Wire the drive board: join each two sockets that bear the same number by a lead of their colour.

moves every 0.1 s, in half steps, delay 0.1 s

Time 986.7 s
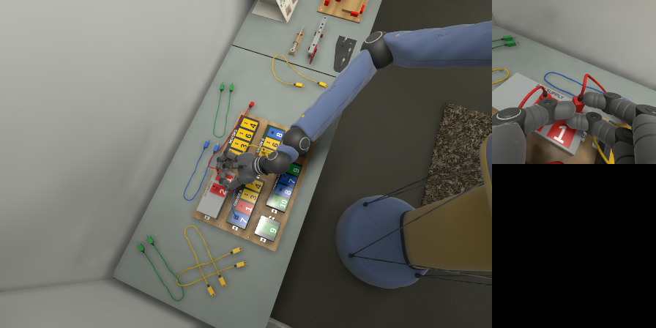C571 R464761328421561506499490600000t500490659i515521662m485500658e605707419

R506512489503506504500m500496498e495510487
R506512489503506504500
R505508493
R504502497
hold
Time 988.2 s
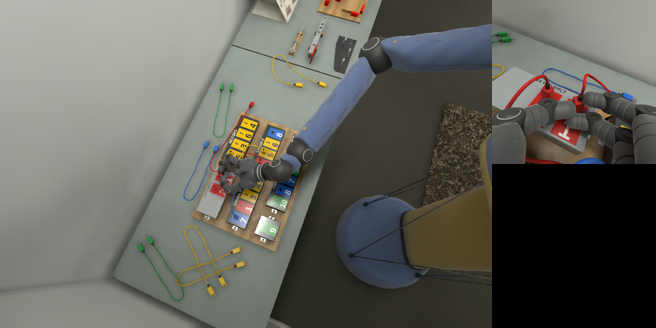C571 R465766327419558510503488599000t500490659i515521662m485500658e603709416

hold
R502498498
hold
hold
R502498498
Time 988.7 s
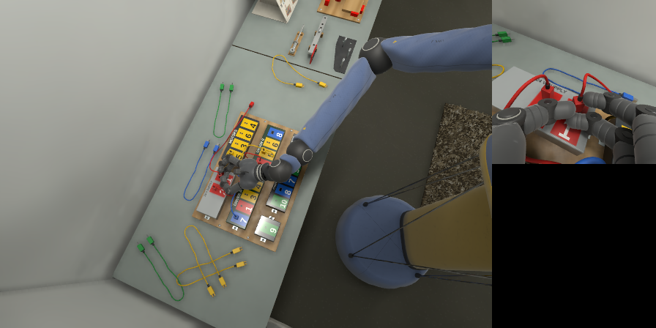C571 R465766327419558510503488599000t500491659i515521662m485500658e603709416

R502500498
R502502498
hold
R504502497t500511492i500485493m500494497
Rt500513491i500484492m500493496
Rt500515490i500482491m500492495
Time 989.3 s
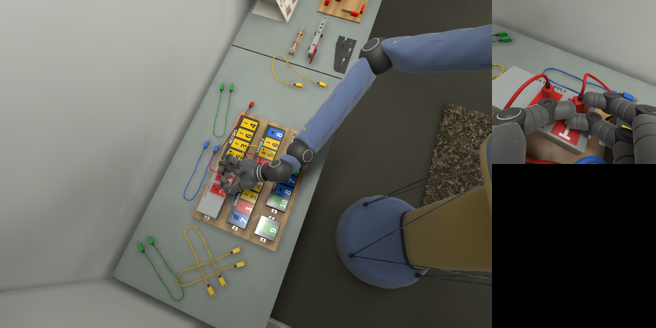C571 R465767327419557510503488599000t500491659i515521662m485500658e603709416

Rt500516488i500480490m500491494
Rt500518487i500479489m500490493
R502502500
R502504500m500490493
R502506500
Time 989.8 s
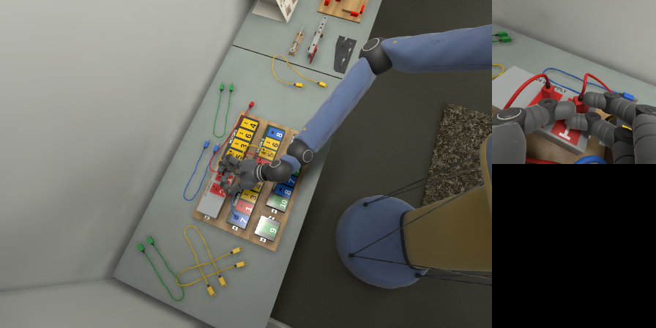C571 R465767327419557510503488599000t500491659i515521662m485499658e603709416

R502508498
hold
R502508500
hold
R504508499
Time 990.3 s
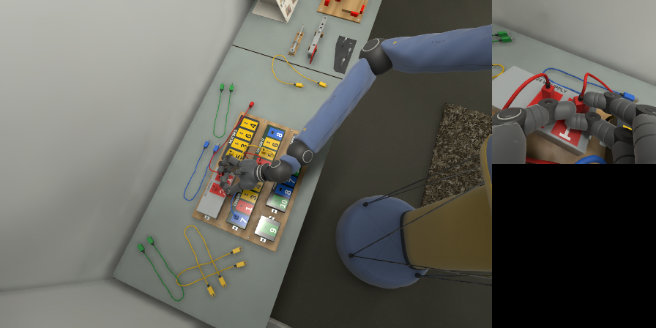C571 R465767327419557510503488599000t500491659i515521663m485499657e603709416

hold
hold
R502510500
hold
R504512499
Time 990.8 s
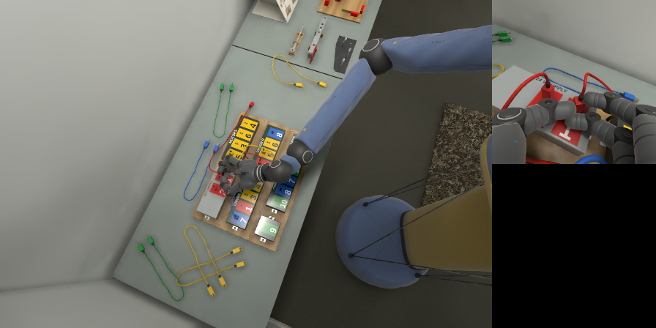C571 R465768327418557510503488599000t500491658i515521662m485499657e603709416

R504514499
hold
hold
hold
hold
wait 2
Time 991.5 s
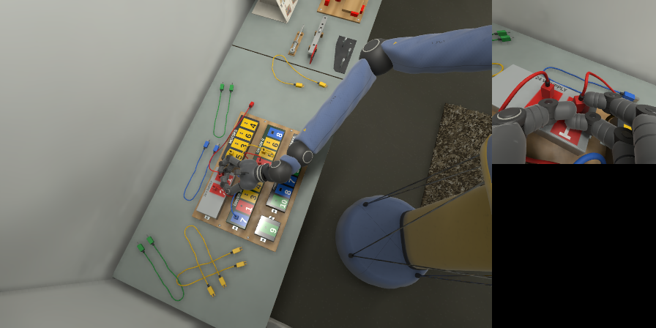C571 R465768327418557510503488599000t500492658i515522663m485499657e603710415

hold
hold
R502512498
R502514498
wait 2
R504516499
hold
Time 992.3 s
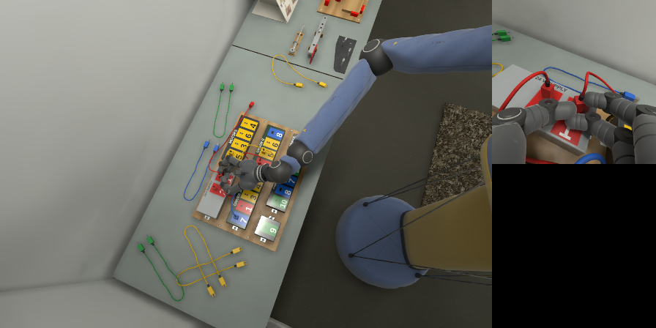C571 R465768327418557510503488599000t500492658i515522663m485499657e603710415

R504518497
hold
R502516498
hold
hold
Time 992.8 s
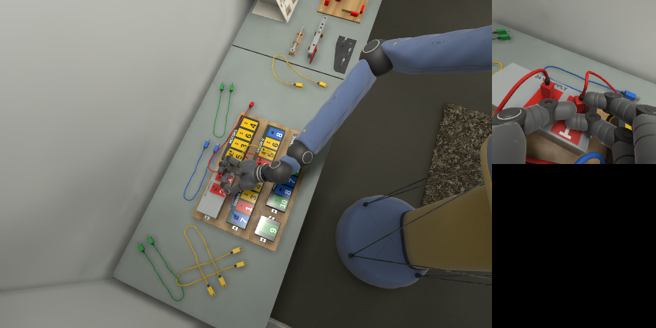C571 R465769327419557510503488599000t500492658i515522663m485499657e603710415

R504510497
R504508497
R502506498e500496502
R502504498
R502502498
R502498498
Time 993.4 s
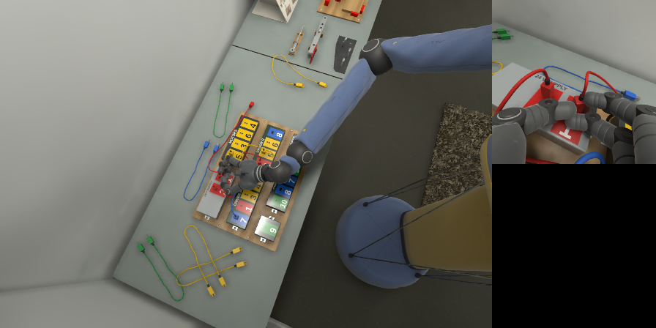C571 R465769327419557510503488599000t500492658i515522663m485499657e603709415

R502496498
R502494498
R502492498
R502492500t500516489i500479489m500491495
Rt500513491i500482490m500494496
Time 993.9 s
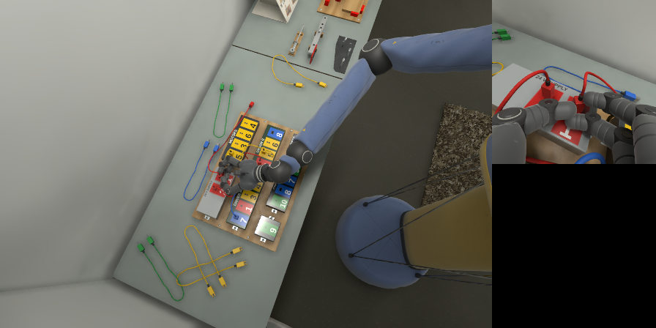C571 R465769327419558510503488599000t500492658i515521663m485499657e603709416

Rt500514490i500480489m500492495
Rt500516488i500479488m500491494
Rt500517488i500478488m500490494
hold
hold
Ri500478487
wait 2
Rt500515489i500480488m500493495
Rt500502495i500489492m500506499
Rt500488499i500499495m500520502
Rt500483502i500503497
Rt500482503i500505498m500519503
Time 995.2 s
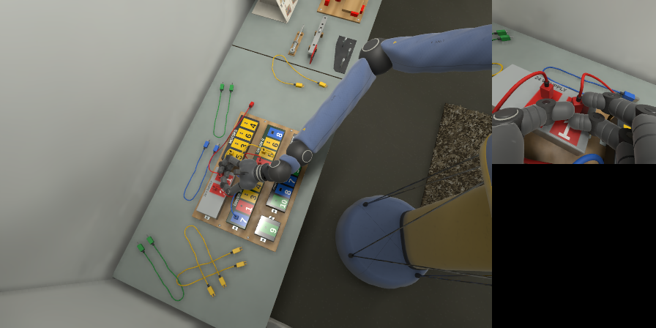C571 R465768327419558510503488599005t500486657i515519660m485508657e603709416

Rt500487502m500512502
Rt500492500
hold
Rt500498499
Rt500500499
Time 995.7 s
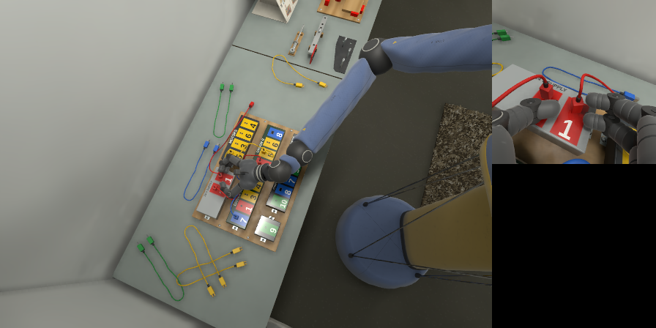C571 R465768327419558510503488599032t500470659i515525660m485524660e603709416

Rt500501499
Rt500502500
Rt500503500
hold
Rt500503500
R510492500t500502501
R524482505
R530458508t500501501e514490528
R526430505e512486528
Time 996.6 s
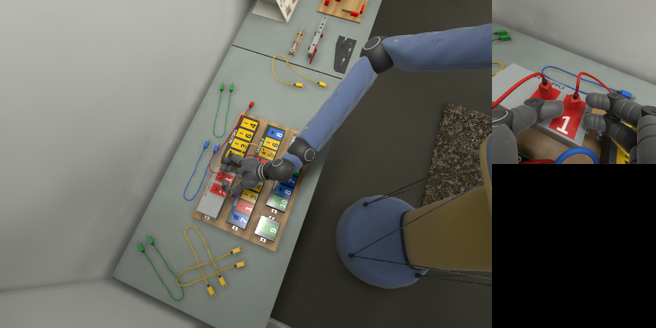C571 R468766328419558510503488599027t500474659i515525660m485524660e605709417

R515406501e506486521
R508396498e507492513
R505400497e507500505
R504410497e508508498
R502436498
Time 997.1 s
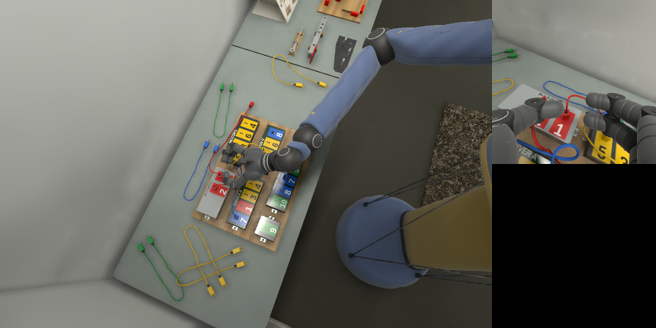C571 R470743329419558510503488599027t500475659i515525660m485524660e606706423

R502468498
hold
hold
hold
R511496533508486498500
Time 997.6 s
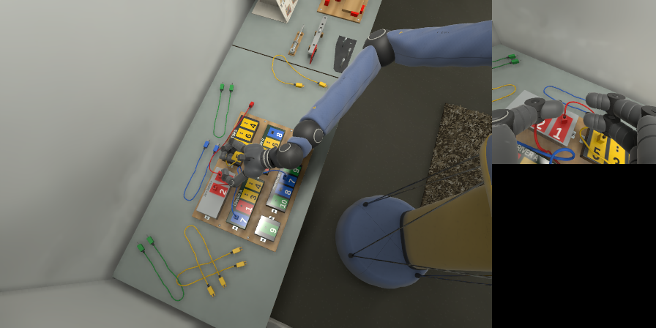C571 R470737329419558510503488599027t500475659i515525660m485524660e607707422

R522496569518472496500e568500552
R529496592525464491500e573486569
R529494592528458488500e554468566
R526496587529454482500e533454563
R525498585532454477500e510438561
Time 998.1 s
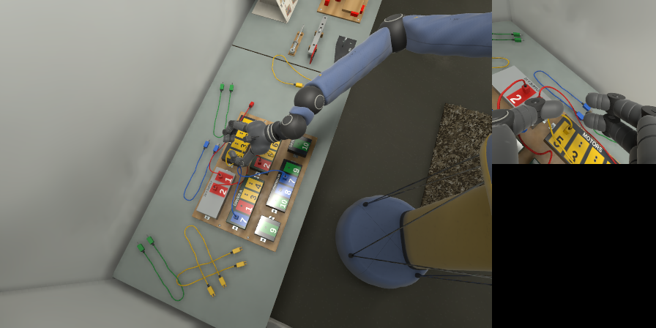C571 R475737348421562498475470592027t500475659i515525660m485524660e619704434

R523494581533456473500e484430550
R520494578534458468500e465428540
R520494578534462465500e446428523
R520494578535466460500e433430510
R519494565531474463500
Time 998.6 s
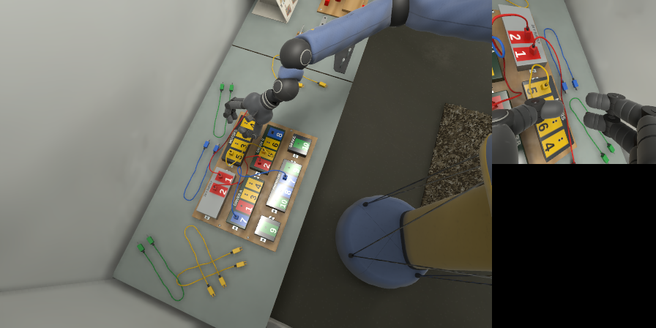C571 R481737369440580493436457564027t500475659i515525660m485524660e616687447

R514492550528484468500
R512496540525488470500e433458483
R509494535523490473500e433436493
R508496531518494476500e440412506
R508498529516498480500e443400510
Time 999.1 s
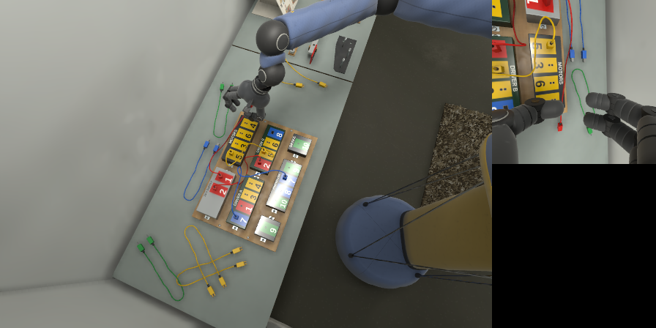C571 R484737382462592505418463544027t500475659i515525660m485524660e601673446

R508500527515500483500e448404506
R509500525515500483500e451408502
R509498525513498483500e452412494
R509500525514498481500e453414489
R510506531514502481500e447416478
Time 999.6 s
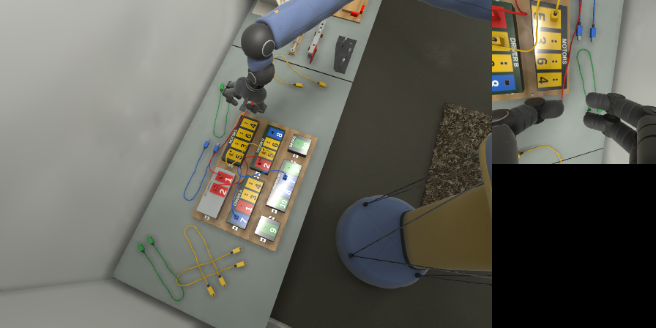C571 R486738390475595517413470539027t500475659i515525660m485524660e588649447

R511512534516504480500e443414471
R512514536518504480500e441420463
R512514536518504478500e439432453
R512530540521508475500e430444435
R514548548525512474500e419462414
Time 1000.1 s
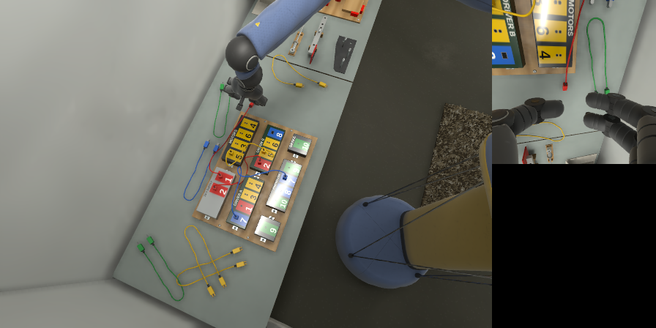C571 R489743400493594532410480538027t500475659i515525660m485524660e575627439

R512552540522512479500e428480417
R509544523514508487500e453494440
R506528511507504494500e472500463
Re489504484
hold
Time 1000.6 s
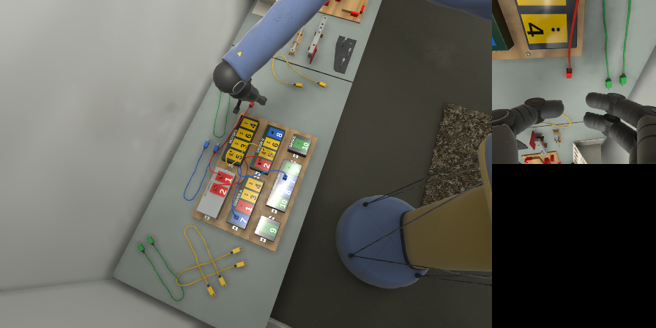C571 R491753409508589545410486542027t500475659i515525660m485524660e561621424

hold
hold
hold
R501498496
R501498496
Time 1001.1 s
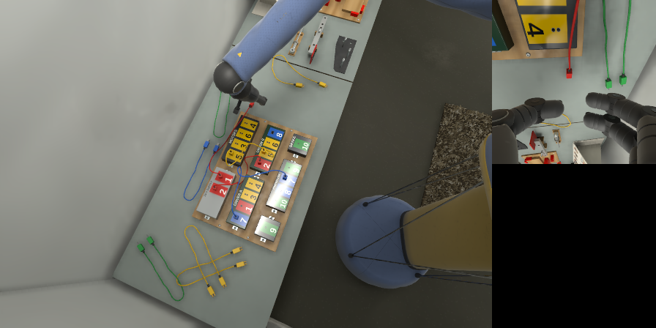C571 R491753409507589545410486542027t500475659i515525660m485524660e561621423

hold
hold
R507524507495500507500t500501500i500498501m500498500e511506514
R511552516491500514500t500502499i500499500e530516537
R515572525484500524500t500501499i500498500e554528565
R513574526481500528500t500503498i500498499m500498499
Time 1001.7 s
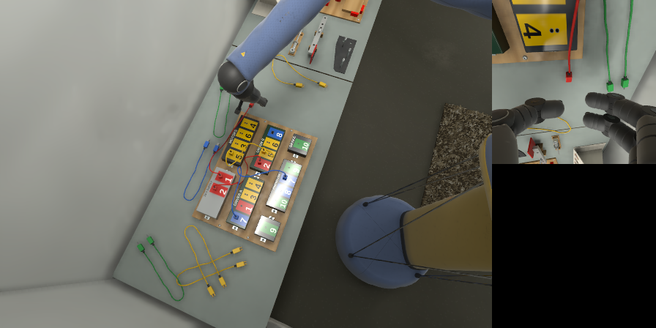C571 R491759410504591542411484543025t500476659i515524660m485523660e563622426

R513566526483500526500t500499500i500499500m500499500
R512552518488500521500t500499500m500501500
R508538511493500514500t500499501m500501500
R506530507
R501514504
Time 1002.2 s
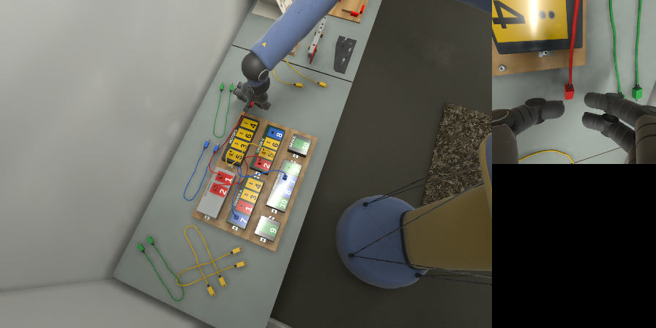C571 R493776416487594531415474546024t500476658i515523660m485522660e576629440

R502504500
hold
hold
hold
hold
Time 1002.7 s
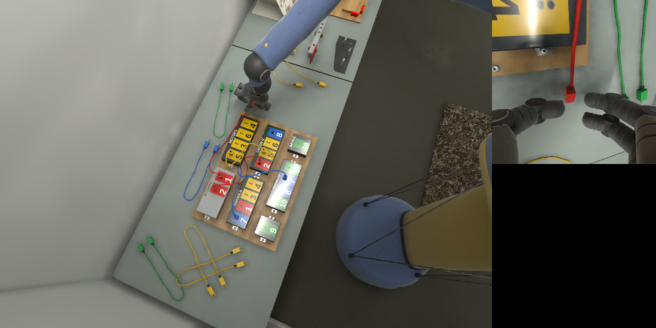C571 R494778416486594530415473546024t500476659i515523660m485523660e577631441

R502494500
hold
hold
hold
R499510496502500498500
R496522493e493540485
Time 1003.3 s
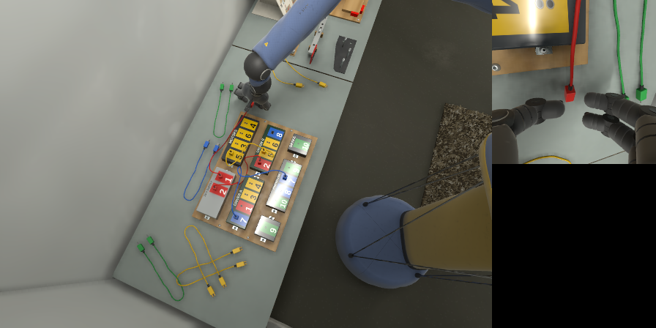C571 R493778417486594530415473546024t500476659i515523660m485523660e577631441

R496524491502500498500e495542487
R499518494
R499510494
R501506494
R501502496
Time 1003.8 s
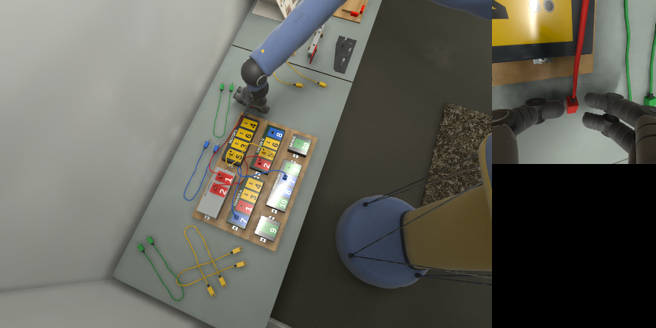C571 R492783415488594531415474546024t500476659i515523660m485523660e576637439

R501500496
hold
hold
hold
Rt500505500i500495500m500495500
hold
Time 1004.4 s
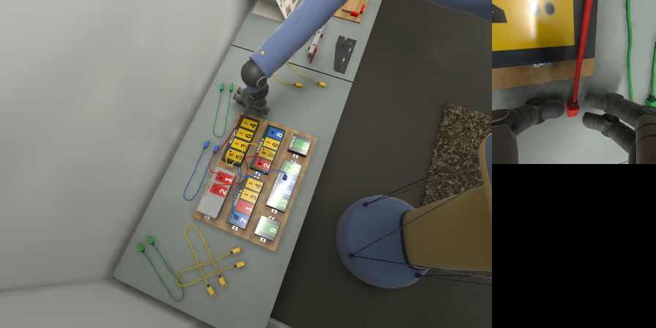C571 R492784415488594531415474546024t500476659i515523660m485523660e575638438

Rt500505500i500495500
Rt500503500i500495500m500495500
Rt500503500i500495500m500495500
Rt500503500i500495500
Rt500504500i500495500m500495500
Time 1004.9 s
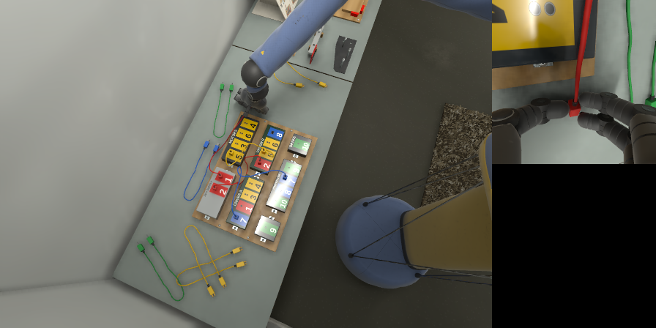C571 R492784415488594531415474546010t500482659i515515660m485515660e575638438

Rt500500499i500499500m500499500
Rt500503497i500497498m500497498
Rt500506495i500495496m500495496
hold
Rt500508496i500494497m500494497
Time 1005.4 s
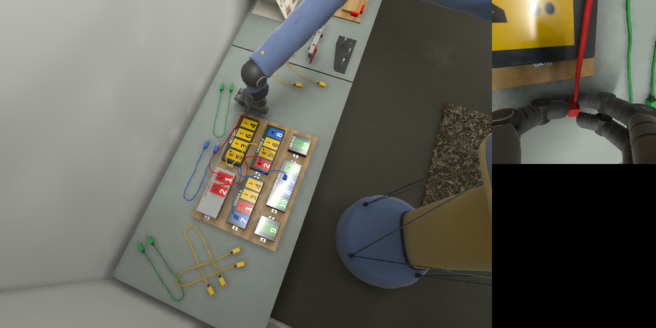C571 R492784415488594531415474546008t500483658i515513659m485514659e575638438

Ri500495498m500495499
hold
hold
hold
R502496500t500508496i500492497m500493497
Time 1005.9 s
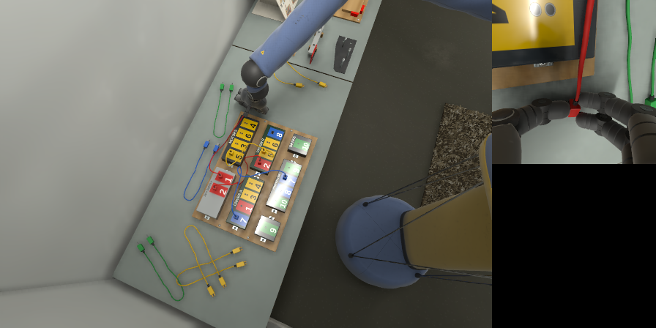C571 R492784415488594531415474546007t500484658i515514660m485514660e575637438

R502492500t500514492i500488494m500488494
R502488498t500517490i500485492m500486492
R502484498t500518488i500484491m500485491
R504482497t500519488m500484491
R504480497
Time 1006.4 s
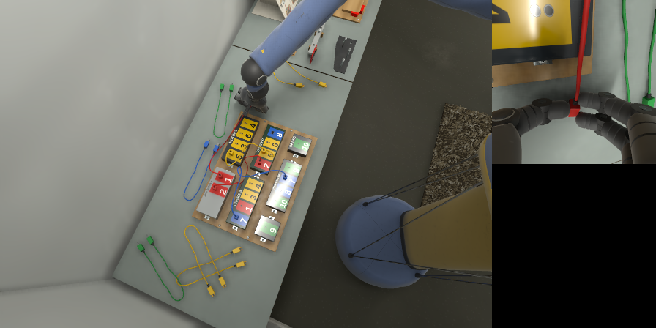C571 R492782415488594531415474546007t500484658i515513660m485513660e576637439

R502474498
R502466498
R502460498e501482504
R502460498e498480502
R502472498
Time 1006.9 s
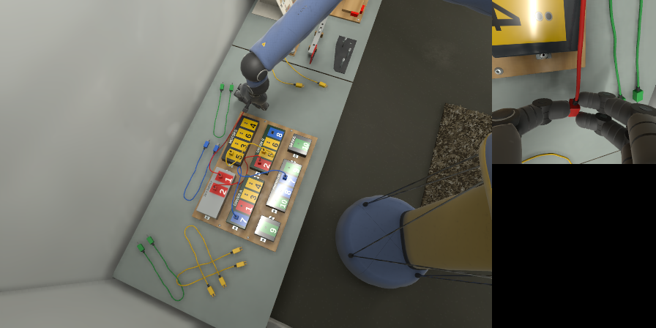C571 R492775415487594531415474546007t500484659i515513660m485513660e577633441

hold
hold
hold
R496462489498500500500
R492424479496498501500
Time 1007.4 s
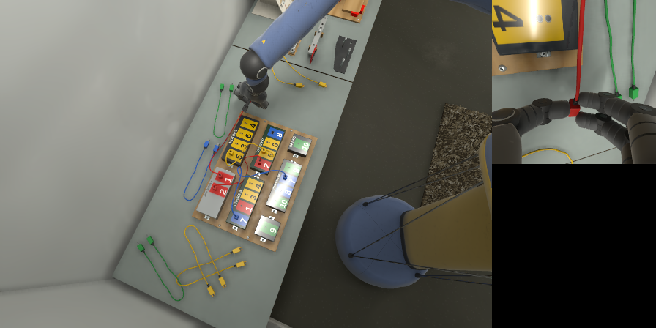C571 R492773415488594531415474546007t500484659i515513660m485513660e577631441

R487398474493498504500e509454514
R487392474491498504500e514454518
R484388473489498504500e516456517
R484388471486498503500e518456519
R483392467486498503500e516458517
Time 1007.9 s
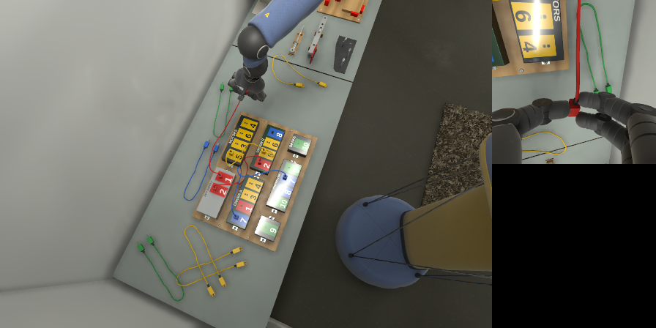C571 R488747409484596523415475546007t500484659i515513660m485513660e581620446

R481392459485498505500e513462514
R482398451485498505500e510466508
R480400443483498506500e507468505
R479408435483498506500
R477414429483496508500
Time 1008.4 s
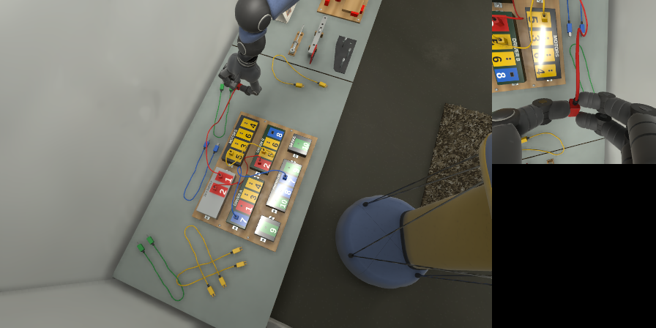C571 R483721396480597509415478548007t500484659i515513660m485513660e585609450

R476416421481496508500
R477426419481496508500e493486493
R477428415479496508500e493486493
R476430411479496508500e493490493
R479440408479496508500e490502492
